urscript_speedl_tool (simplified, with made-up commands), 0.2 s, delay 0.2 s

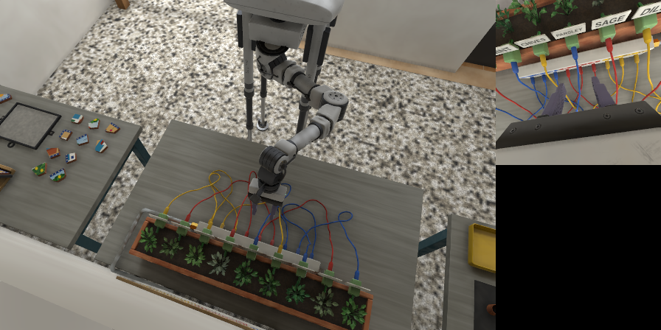R 23 973 322, -12 90 -41, -95 1 32, 49. Base. Camera 1169, -3 89 46, 100 3 0

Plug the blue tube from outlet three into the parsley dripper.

speedl(in_tool([-0.173, -0.003, -0.189, 0.00, 0.00, 0.00]), a=5)
rq_move(140)
set_base([0.000, 0.000, 0.00])
